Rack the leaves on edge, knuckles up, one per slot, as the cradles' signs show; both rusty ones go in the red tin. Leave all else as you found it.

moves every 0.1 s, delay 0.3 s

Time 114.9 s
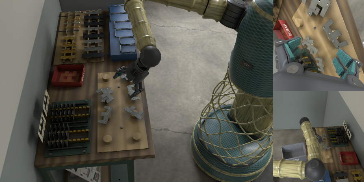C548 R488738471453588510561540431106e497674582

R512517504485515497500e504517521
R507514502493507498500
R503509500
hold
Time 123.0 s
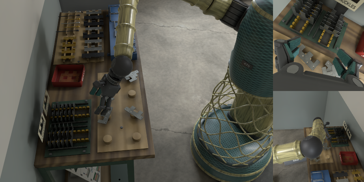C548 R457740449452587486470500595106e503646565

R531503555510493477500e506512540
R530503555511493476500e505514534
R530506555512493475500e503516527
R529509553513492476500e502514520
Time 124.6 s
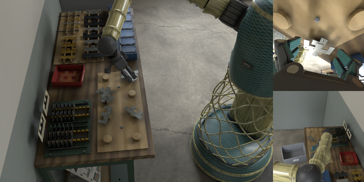C548 R487748503534591522445500584106e506659599

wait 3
R501503500500499500500
R501507500500499499500
R500511500
R500513500
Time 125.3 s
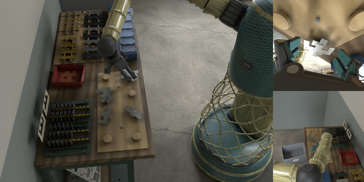C548 R487748503534591522445500584106e505659598

R501511500
R501508499
R500504499
hold
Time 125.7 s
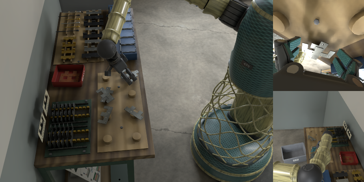C548 R487752503535591523445500583106e505660597

hold
hold
hold
hold
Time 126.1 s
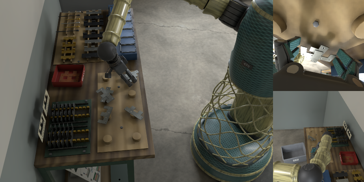C548 R487754503535591523445500583106e504661597

R501499500
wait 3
R501499500500500500484
hold
hold
R500500499
R500498499
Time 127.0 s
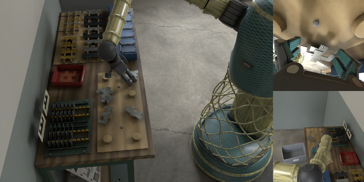C548 R487754503535591523445500583105e504661597

R500494499
R501488500
R501482500
R499478496499501503500e504494507
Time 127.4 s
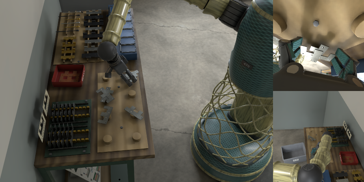C548 R487754503535591523445500583099e504661597

R496478490496503508500
R490479479492505514500
R482481464489507519500
R476484453488507522500e501487489
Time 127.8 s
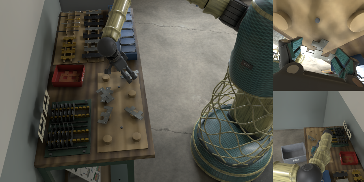C548 R486747502533592522445500584099e506659599

R473488447488507523500e498488481
R471491445488508523500e497486475
R471493444489508523500e496485467
R471496444490507523500e496486462
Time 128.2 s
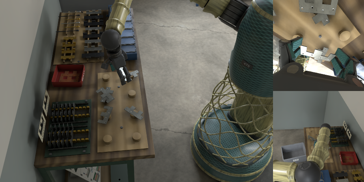C548 R479740489510599506453499588099e507653597

R471498444491507523500e496487457
R470500445491507523500e496489452
R470501445492507524500e496492447
R470502446493507524500e497496443
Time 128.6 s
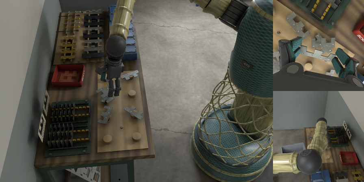C548 R467737465477597492463499593099e505647583

R470503446494507524500e498501438
R469506447494507525500e499508435
R468509448495507526500e500515432
R469511455496507524500e501520435
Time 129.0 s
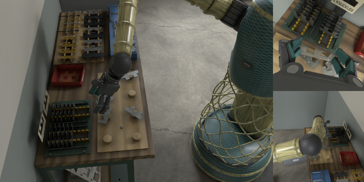C548 R454737442446583486474499597099e504644560

R474512465496506522500e502523444
R481512477497504517500e502521459
R488511488499503512500e501517474
R493507496499502507500e500511486
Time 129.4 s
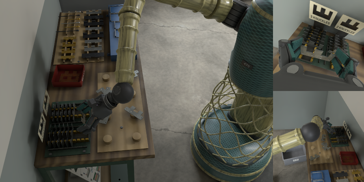C548 R440741420420559488485499599099e504649532

hold
R500500500500500501500
hold
hold
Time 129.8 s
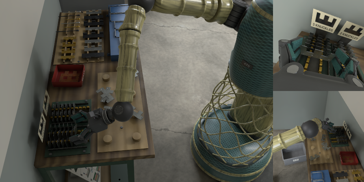C548 R434745414410542491490500599099e505656520

R501503500
R501507501501500501500
R501510500
R500511500
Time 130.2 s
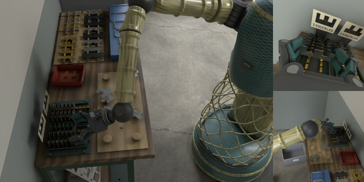C548 R434745414410542491490500599099e505656519

R500509500
R500507500
R501503500
hold
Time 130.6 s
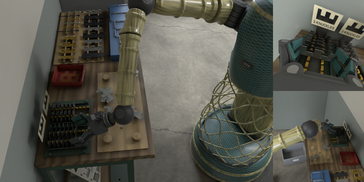C548 R434749414409541491490499599099e505658518

hold
hold
R500500500500500500510
R500500500500500500506
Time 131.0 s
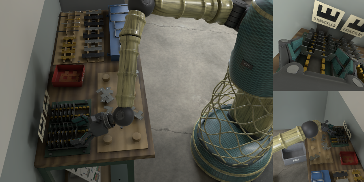C548 R434751414409541491490499599099e505659517

hold
hold
R503497500e499500504
R507492500
R509489502500505498500
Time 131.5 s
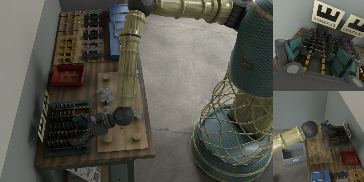C548 R434751414409541491490499599105e505659517

R510489504500513495500
R514490509499523491500e505500485
R519491517498534488500e505506481
R523491524496541486500e505508481
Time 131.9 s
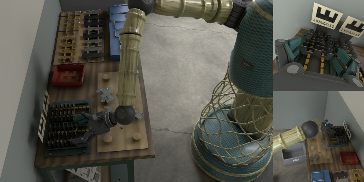C548 R436748415409542494492499600105e505658517

R525492528494543485500e502509486
R526493530492544486500e498512495
R526495533490545487500e500501499
R525496534488545489500e504485504
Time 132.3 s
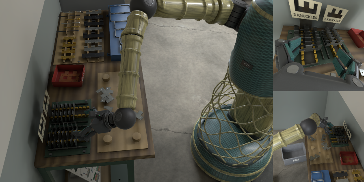C548 R444744422423556530537500593105e507659511

R526493533486544492500e503476513
R526494533485544494500e496483529
R525496534484545496500e489490546
R523499535484545499500e486495560
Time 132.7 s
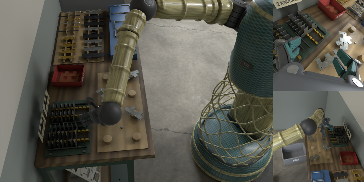C548 R454742435465574557585500552105e507658511

R523498535484544501500e488493569
R523498534485544504500e492492574
R523498534485544506500e497491578
R522499534486544508500e503490578
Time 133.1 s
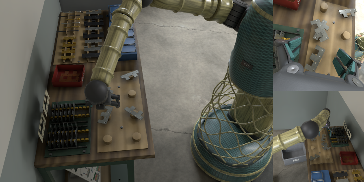C548 R465740450504588548599501490105e504652529

R521499534488544510500e509489576
R520500533490544512500e513488569
R520501532493543513500e516487560
R519501531495541513500e518485548
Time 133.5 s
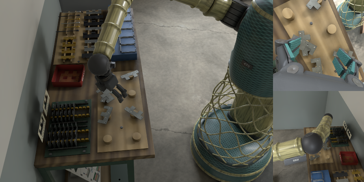C548 R474740464517597520573501432105e502647561

R517502529497539513500e519483536
R516502528500538513500e518480524
R515503527502538513500e516477510
R514504526504539513500e514475499
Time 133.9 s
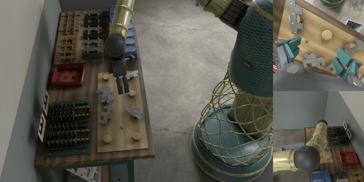C548 R482741478503600501518500402105e509641587

R514506525507540512500e511473485
R514508524509541512500e509472472
R511508520510538510500e505476465
R508509514509532507500e501483463
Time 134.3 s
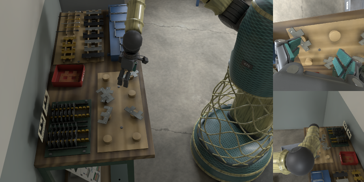C548 R489742491484599506461500408105e516632594

R505508508507524505500e499490468
R503507504506515503500e498496477
R501503501503507501500e498499487
hold
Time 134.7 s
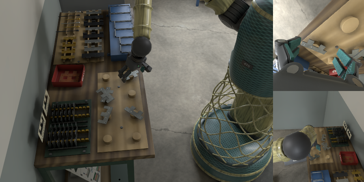C548 R493746500479594528419500442105e519623581

hold
R501500500500500500500
hold
hold
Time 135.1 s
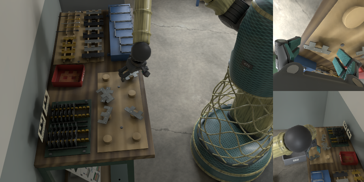C548 R494747501481591536411500454105e518621575

R499501501
R498504502501500500500
R499508502
R500510500
R500511500
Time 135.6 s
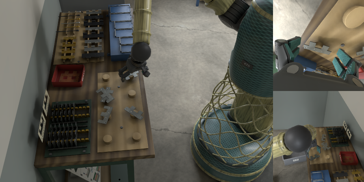C548 R494748501481591536411500454105e518621575

R500512500e495508497
R501511500
R501508500
R500503499
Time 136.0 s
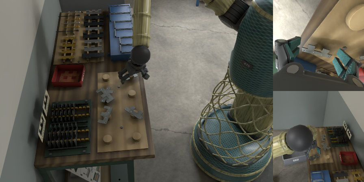C548 R493752502481591537411500454105e517623573

hold
hold
R501500500
hold
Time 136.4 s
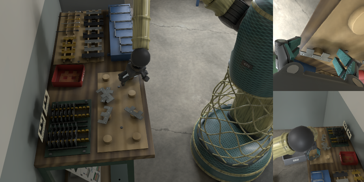C548 R493755502481591537411500454105e515625572

hold
R500499500500500500485
hold
R500500500
hold
R500499499
